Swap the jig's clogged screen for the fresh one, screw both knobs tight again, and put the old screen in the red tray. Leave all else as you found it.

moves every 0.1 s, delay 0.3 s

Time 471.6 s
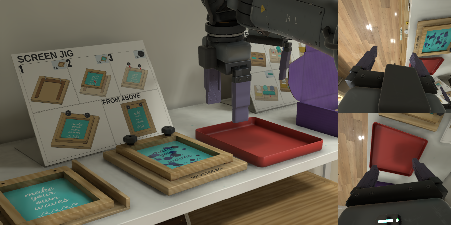C517 R559567554491600497414493551094e625527491 L524564458504600509465493593094e555522371

hold
B504503497
B514512488
B526522477
B534528469
B538531466
B536529469
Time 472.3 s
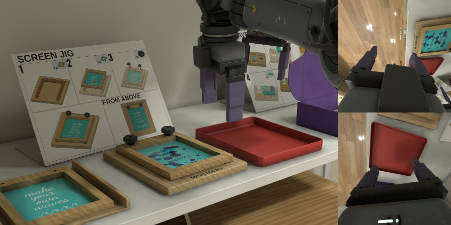C517 R558567556491600498415493553094e623527491 L520564461504600509467493594094e551522373

B528523475
B516513485
hold
hold
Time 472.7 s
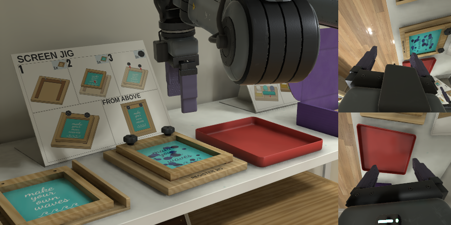C517 R549567566490599499421493561094e609527494 L502563475505600508477493597094e526522384

hold
hold
hold
hold
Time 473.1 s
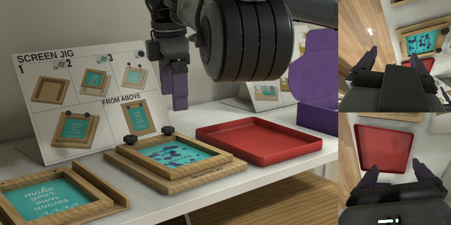C517 R549567568490600499422493562094e606527496 L501564477505600508478493597094e519522387

R500500500501495501460 L499502512500502500460
R500500500503488501460 L499504527499504501460
R500499500507478502460 L498505540499506501460
R500499498509468502500 L497506548499508501500
R500500497512461501460 L498507553499509501500
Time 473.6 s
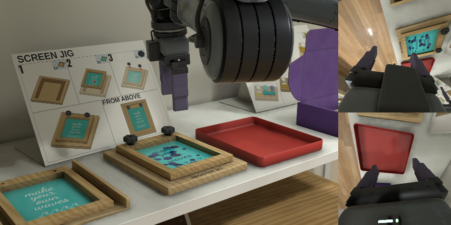C517 R549567568490599499420492560094e606527495 L500564479505600508480493598094e519523389

R499500499514456501460 L497507555499509501471
R500500498515454500500 L497507554499509501500
R500499498516454499500 L497507555499509501500
R500499498517455497500 L497507555499509502500
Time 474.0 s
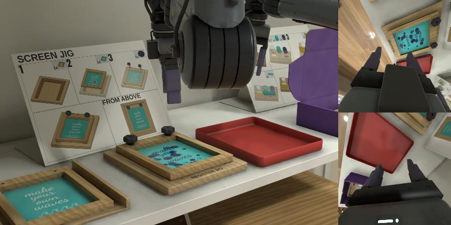C517 R549567567487599506404486524067e608528490 L499566497504600506489495599072e513529410

R500499498518455495500 L497507554499509502500
R500499498519456494500 L497507552499508501500
R500499497519456493500 L497506550500508501500
R500498498520457491500 L497506544500507501500
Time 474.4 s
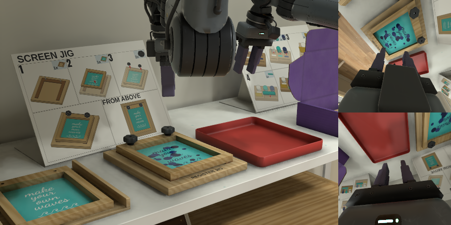C517 R549567566478596519417492445034e613529484 L498570524503600502505498600050e510529435

R499498498521458490500 L498505536500506501500
R500498499522458489500 L499503526501504501500
R499498498522459488500 L499502517501502501500
R499499497523460487500 L499502509
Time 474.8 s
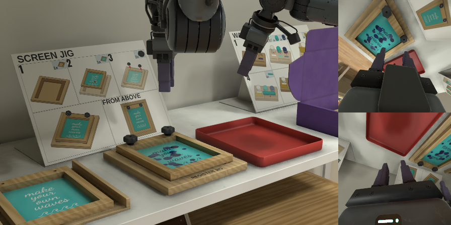C517 R549566565472591531472523407034e627529488 L496573546501600500518500598050e509523457

R500499498524461485500 L499501503500501500500
R501499498524462484500
R500498498525462483500
R501498498526463482500
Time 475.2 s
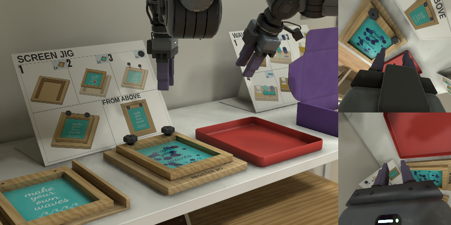C517 R548565564465584542537554424034e651519510 L496574555500600500522500598050e508519465

R501498498527465480500
R500498497528466479500
R500498497528467479500
R501499497526472480500
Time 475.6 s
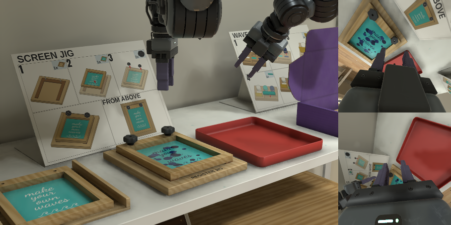C517 R549565563460577550578557475034e659503530 L496574555500600500523500597050e508518465

R501499498523477482500
R499499498516483486500
R499500499510490491500
R500500499505496496500
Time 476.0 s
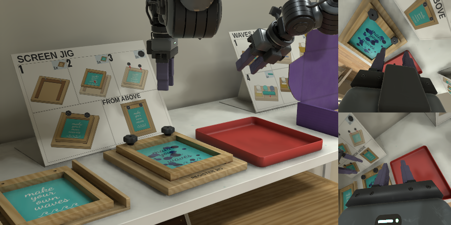C517 R549564562454566560588521543034e656495539 L496574555500600500522500597050e508519465

hold
hold
hold
hold
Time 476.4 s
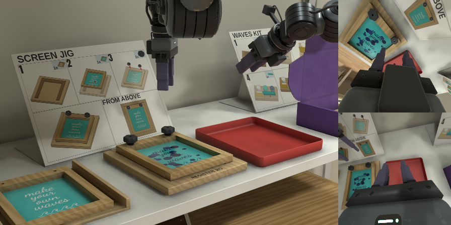C517 R549563561453562563580500560034e653494542 L496574555500600500522500597050e508519465

R500504501e502506498 L500504500e500505499
R500512500e502513498 L500511500e500512499
R500519499e501519499 L500519499e500518500
R500524500e500522499 L500524500e500520500
R500525501e499522499 L500525501e500520500
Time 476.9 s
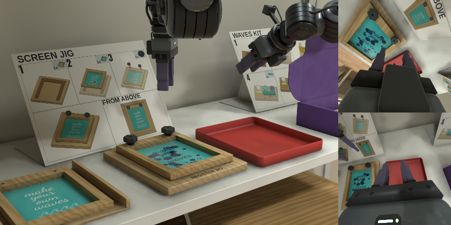C517 R549563561453562563580500560034e653495542 L496575555500600500522500597050e508519465

R500521500e500520500 L500521500e500520500
R500519500e500519500 L500519500e501520500
R500519500e500519500 L500519500e500520500
R499520500e500519500 L500520500e500520500
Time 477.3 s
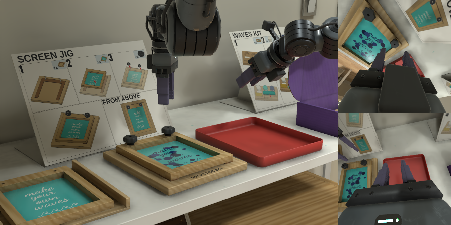C517 R549574561453562563580500560034e653504541 L496585555500600500523500597050e508528465

R499519500e501519500 L499519500e500520500
R500516500e502518501 L500516500e500520500
R501511500e503514501 L500510500e499518500
L500504500
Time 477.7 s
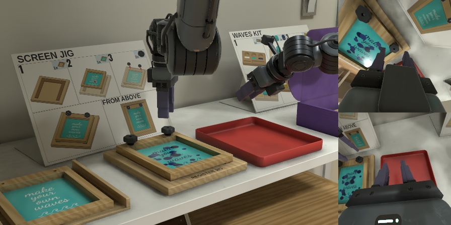C517 R549583561453562563580500560034e653513541 L496594555500600500522500597050e508537465

R500500500
hold
hold
hold
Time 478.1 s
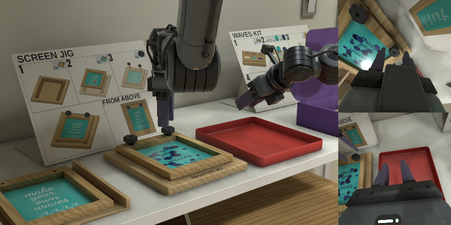C517 R549588561453562563580500560034e654519541 L496599555500600500522500597050e508544465

L501501500500511500500
L502501500500525500500
L502502500500537500500
L502503499500546500500
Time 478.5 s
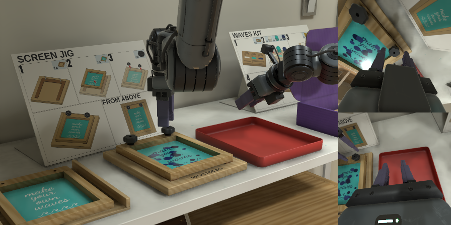C517 R549588561453562563580500560034e654519541 L496599555500600500522500597050e508543465

L502503499500551500500
L501502500500553500500
L500501501500553500500
L500502500500553500500
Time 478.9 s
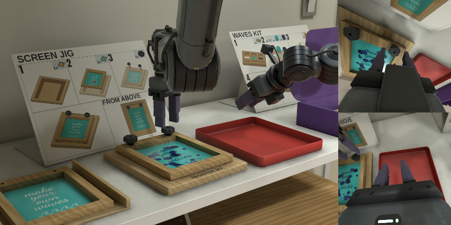C517 R549588561453562563580500560034e654519541 L497600555500600500570500572050e508543465

L500502499500553500500
L500502500500553500500
L500501501499553500500
L500501500499553500500
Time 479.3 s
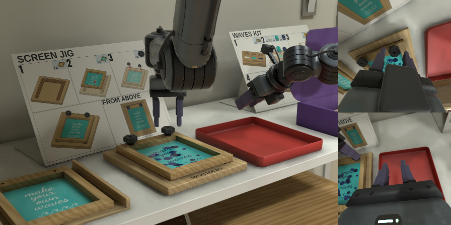C517 R549588561453562563580500560034e654519541 L497601555499600500600501497050e506543466

L500501500500553499500
L500502500500553499500
L500502501500553500500
L500502500500553500500
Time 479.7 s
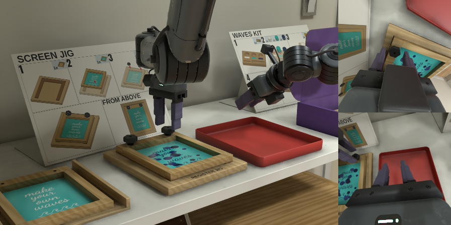C517 R549588561453562563580500560034e654519541 L497601555499600500565501424050e503540470

L500501500499553500500
L499501500499553500500
L500501500500553500500
L500502499500553500500
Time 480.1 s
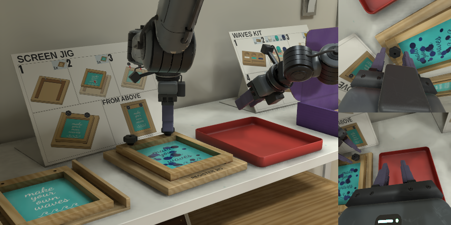C517 R549588561453562563580500560034e654519541 L497602555500600501488500401050e496535475

L500502500500553500500
L500501501500553499500
L500501500499553499500
L500501500500553500500e494492505
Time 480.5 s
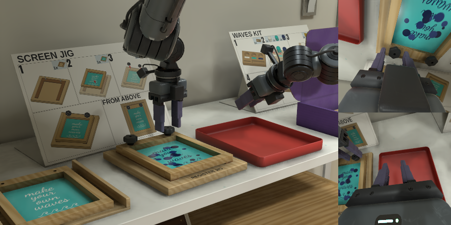C517 R549588561453562563580500560034e654519541 L497603555499600500425500434050e489529479

L500502500500553500500
L500502500500553500500
L499501501500554500500
L500501500500553500500
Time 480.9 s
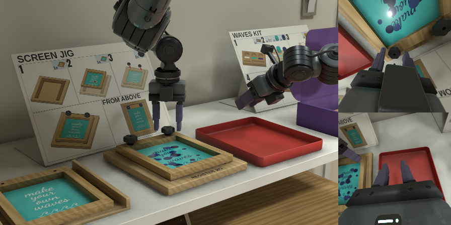C517 R549588561453562563580500560034e654519541 L497603555500600500401500511050e485524482

L501501500500546500500
L501501500500539500500e493484509
L500500501500536500500e490475513
L499500501500530500500e490470515
